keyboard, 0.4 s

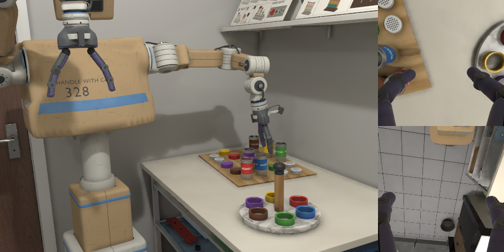R -265 99 962, 0 100 0, 88 0 48, 126, tips 0 -74 146, 0 74 147. L 275 395 1440, 17 98 1, 7 0 -100, 74, tips 0 46 146, 0 -45 147. Base. Camera 568, -1 21 98, 100 4 0

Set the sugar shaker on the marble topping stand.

L> d2 f18 w86 q4 l4
